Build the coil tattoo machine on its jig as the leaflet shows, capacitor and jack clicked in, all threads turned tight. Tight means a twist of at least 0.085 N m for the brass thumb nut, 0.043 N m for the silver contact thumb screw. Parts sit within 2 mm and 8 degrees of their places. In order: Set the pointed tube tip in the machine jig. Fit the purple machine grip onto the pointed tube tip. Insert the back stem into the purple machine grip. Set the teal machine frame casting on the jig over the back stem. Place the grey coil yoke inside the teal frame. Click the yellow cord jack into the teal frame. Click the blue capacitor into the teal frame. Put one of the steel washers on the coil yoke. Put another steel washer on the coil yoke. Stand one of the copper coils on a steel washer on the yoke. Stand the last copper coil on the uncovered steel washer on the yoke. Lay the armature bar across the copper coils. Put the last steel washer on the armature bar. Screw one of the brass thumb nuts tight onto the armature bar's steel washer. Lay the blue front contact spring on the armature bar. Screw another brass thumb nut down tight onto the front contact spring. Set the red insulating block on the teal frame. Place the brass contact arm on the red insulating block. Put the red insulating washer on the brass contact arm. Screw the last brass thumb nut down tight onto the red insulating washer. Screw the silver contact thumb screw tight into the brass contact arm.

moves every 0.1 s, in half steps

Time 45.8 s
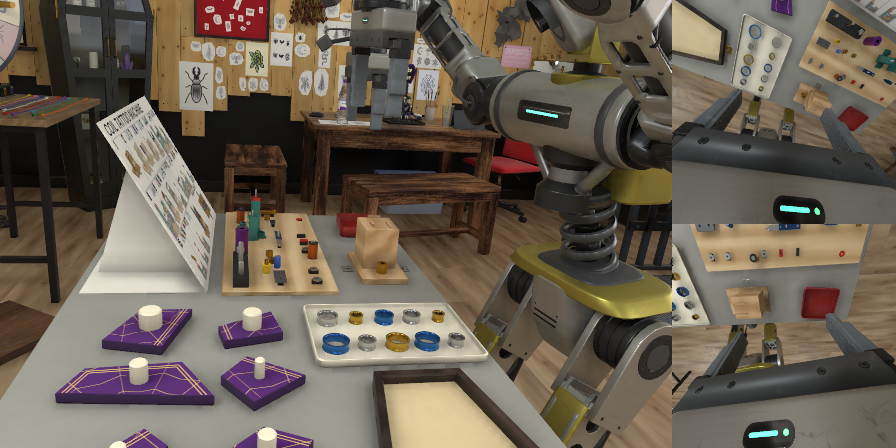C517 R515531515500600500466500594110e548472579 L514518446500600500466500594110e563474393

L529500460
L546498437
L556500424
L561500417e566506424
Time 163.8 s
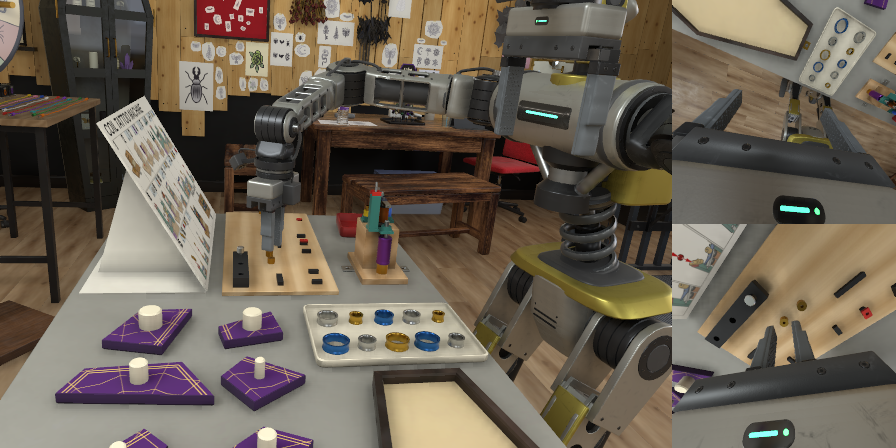C517 R477585483500600500535500594022e506514547 L554518392500600500466500594110e609490354

R500514500
R500528500
R500532500500498500500
R500526500
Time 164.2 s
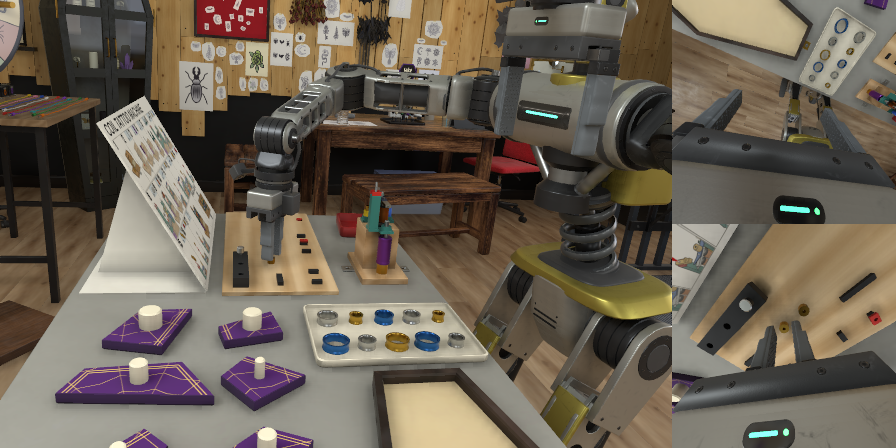C517 R477590483500600500534500594022e506517546 L554518392500600500466500594110e609490354

R500514500
R500504500
hold
R500500500500500500477
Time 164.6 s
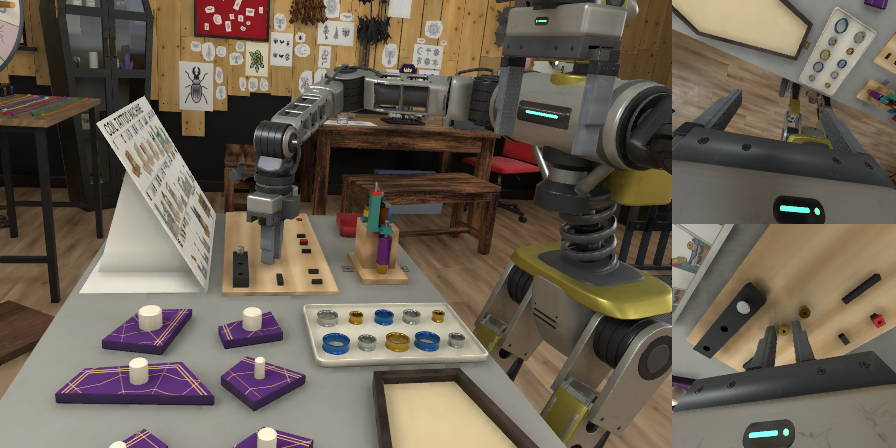C517 R477591483500600500534500594022e506517546 L554518392500600500466500594110e609490354

R500500500
hold
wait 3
R504482501500496500500
R510464503500490500500
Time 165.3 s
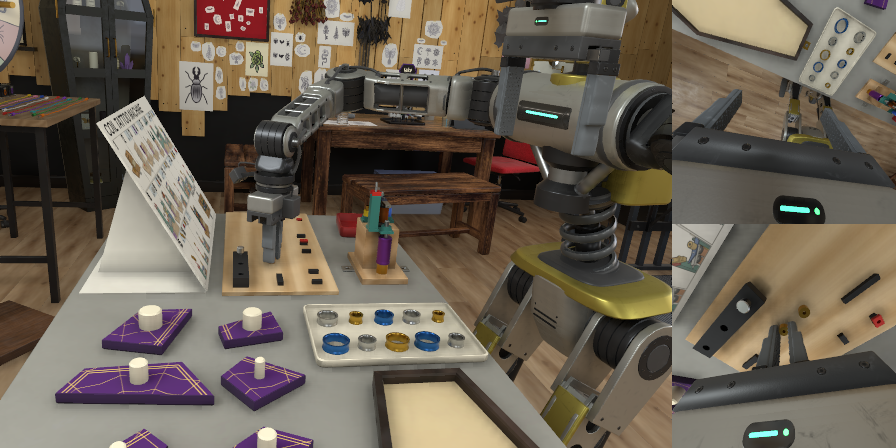C517 R477590483500600500533500594012e506517546 L554518392500600500466500594110e609490354

R519460505500484500500
R527468508500478500500
R542466512500472500500
R555458515500468500500
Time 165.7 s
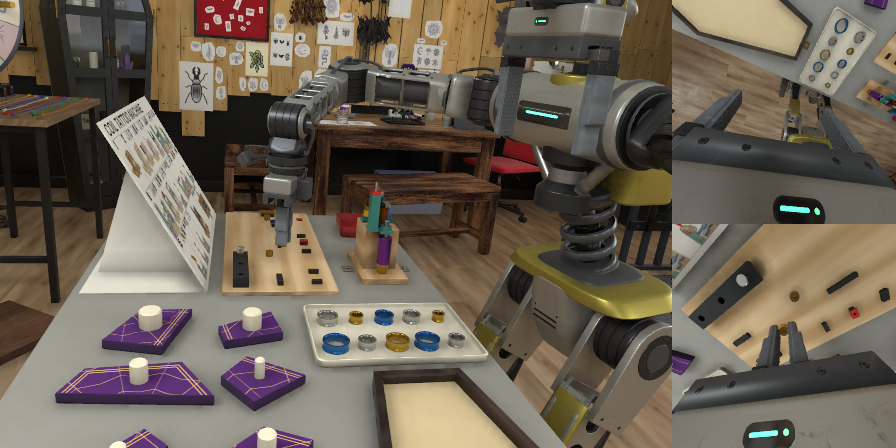C517 R483582485499600500517500598012e508513551 L554518392500600500466500594110e609490354

R561452516500466498500
R561452518500464498500e517470534
R561452518500464500500e516474528
R561452518502464500500e516478528
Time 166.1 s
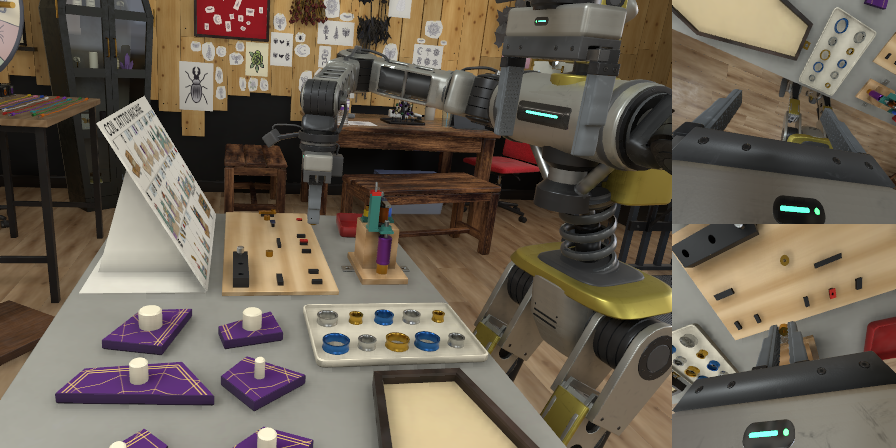C517 R495573488499600499494501600012e511508559 L554518392500600500466500594110e609490354

R561454518502466498500
R561454518500466498500
R561452516500464498500
R561452516500464500500
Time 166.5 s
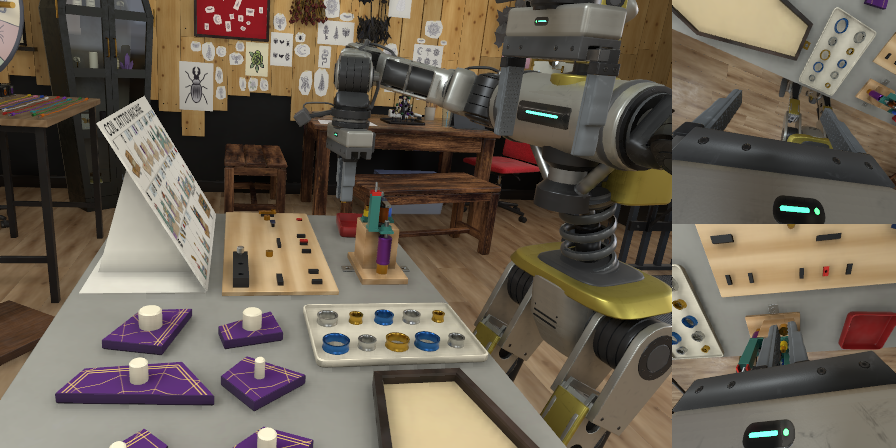C517 R508563492500600499468500595012e515504564 L554518392500600500466500594110e609490354

R559454516500466500500
R555458517502468498500
R544470514502472498500
R531484508500478500500
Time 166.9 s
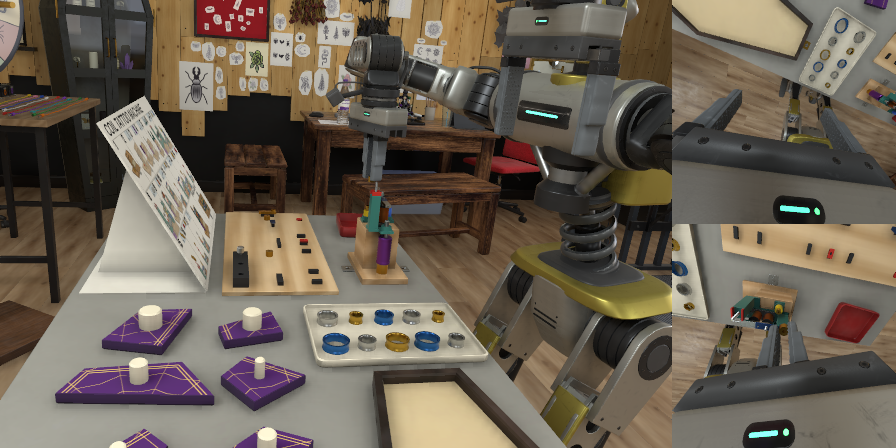C517 R521553496500600500444500583012e518501568 L554518392500600500466500594110e609490354

R519498503500484500500
R508510503500490500500
R502512502
R500510500500498498500
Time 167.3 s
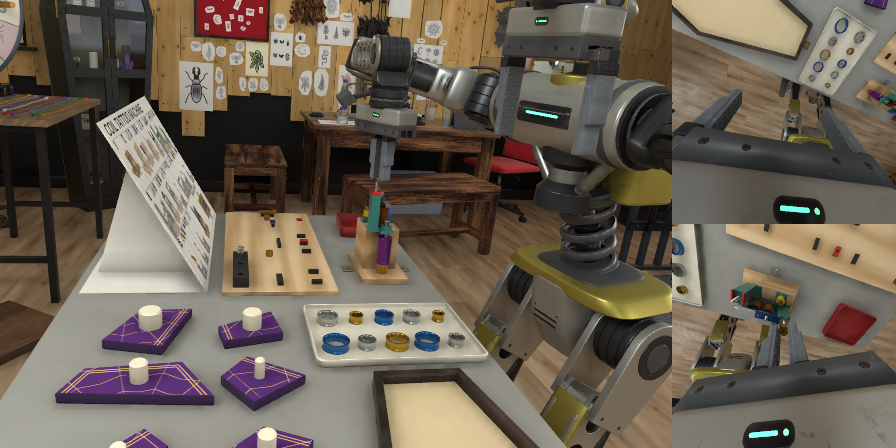C517 R524554496500600500437500578012e518502568 L554518392500600500466500594110e609490354

hold
R500502500500500500500
R500500500
hold
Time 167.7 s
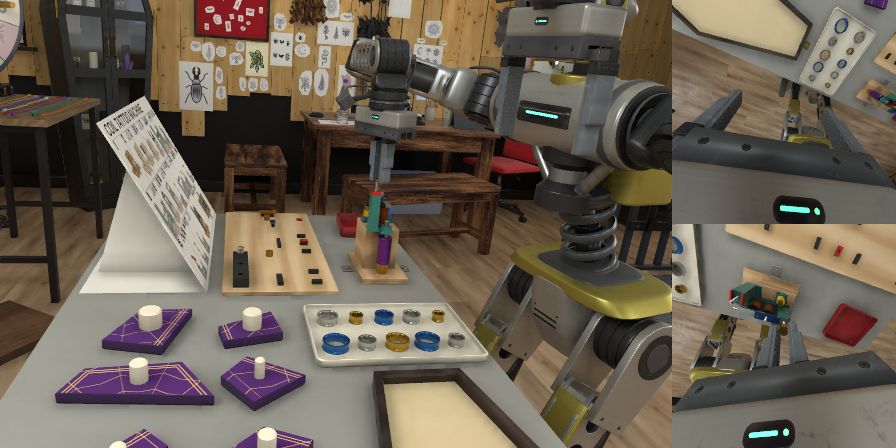C517 R524554496500600500436500577012e518502568 L554518392500600500466500594110e609490354

hold
R500504500e502494500
R500508500
R500510500
R500512500
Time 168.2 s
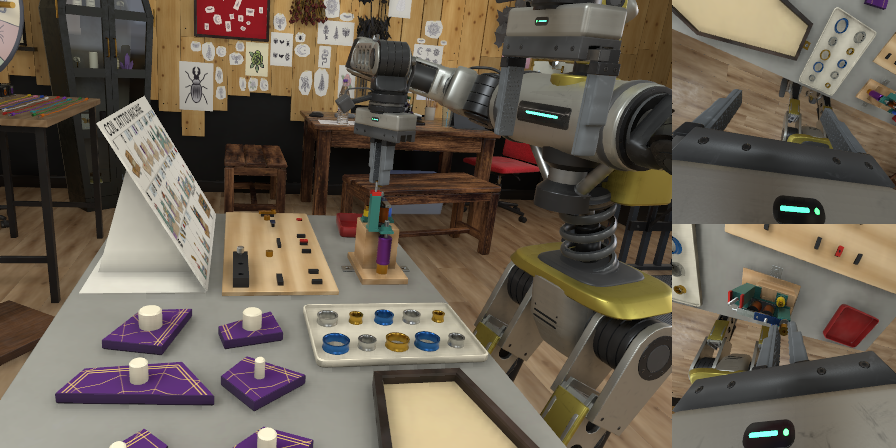C517 R524556496500600500436500577012e518502568 L554518392500600500466500594110e609490354

R500512500
R500510500
R500506500
hold
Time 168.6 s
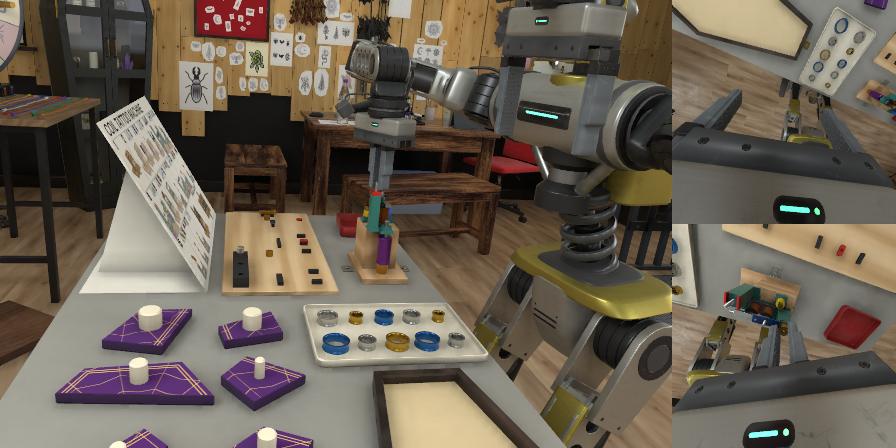C517 R524558496500600500436500577012e518503568 L554518392500600500466500594110e609490354

hold
R500502500500544500500
R500502500500588500500
R500502500500604500500e502490500
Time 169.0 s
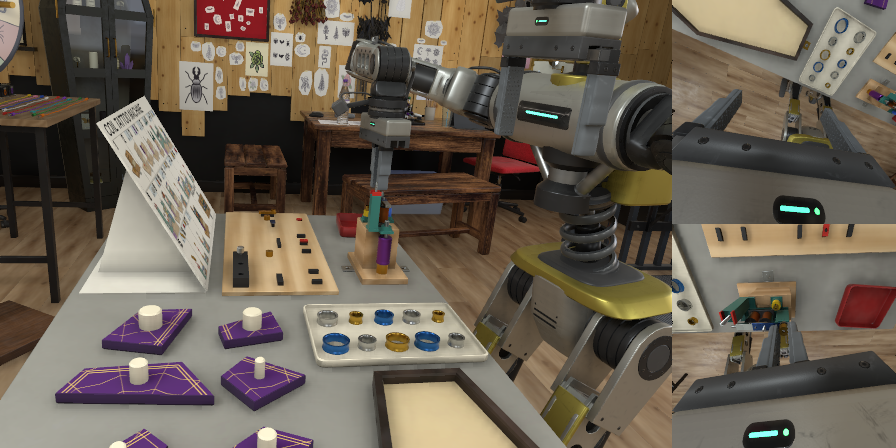C517 R524558496500600500472500596012e518503568 L554518392500600500466500594110e609490354

R500502500500606500500
R500502500500608500500
R500502500500608500500e502492500
R500502500500606500500
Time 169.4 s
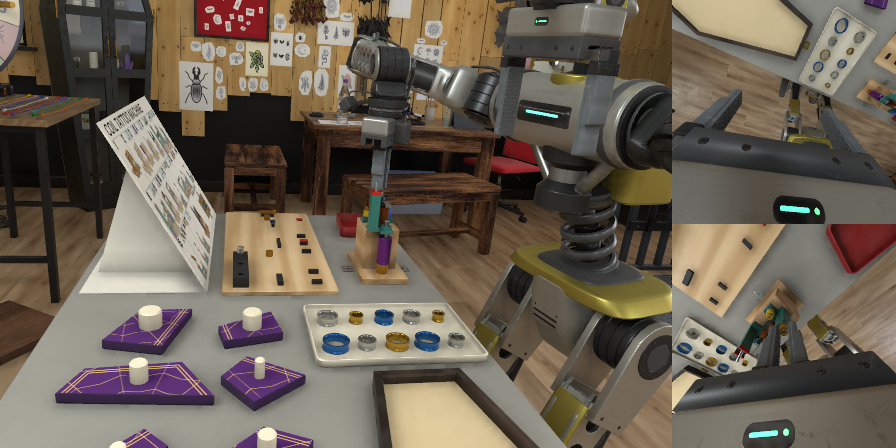C517 R524558496500600500549500587012e518500568 L554518392500600500466500594110e609489354

R500502500500606500500
R500502500500606500500e502492500
R500502500500606500500
R500502500500606500500
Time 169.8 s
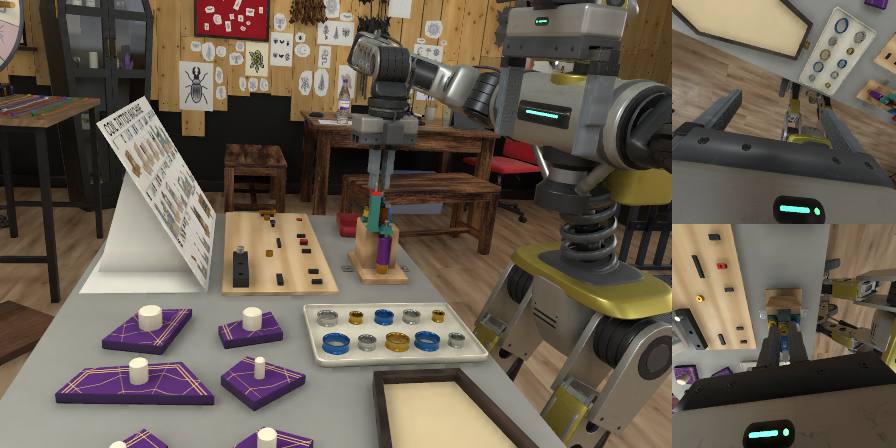C517 R524558496500600500596500527012e519499568 L554518392500600500466500594110e609490354

R500502500500608498500e504488499
R500502500500608498500
R500502500500606500500
R500502500500606500500
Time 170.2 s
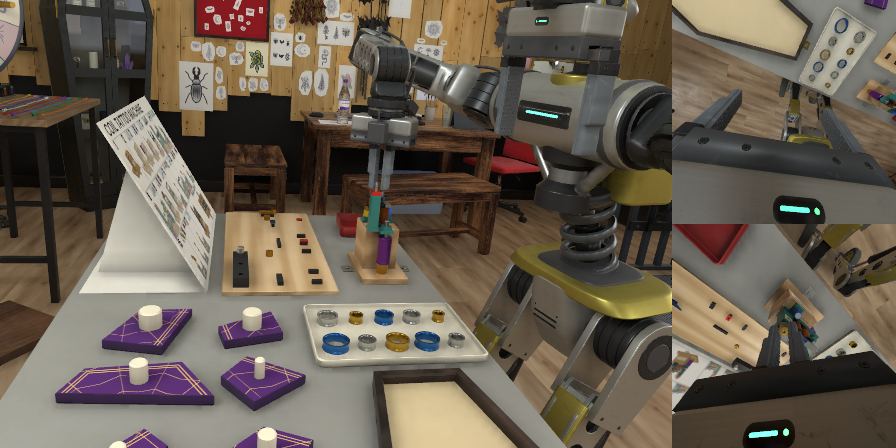C517 R524558496500600500591500458012e519497568 L554518392500600500466500594110e609490354

R500502500502606500500e502488498
R500502500502606500500
R500502500500606500500
R500502500500606500500e502490500
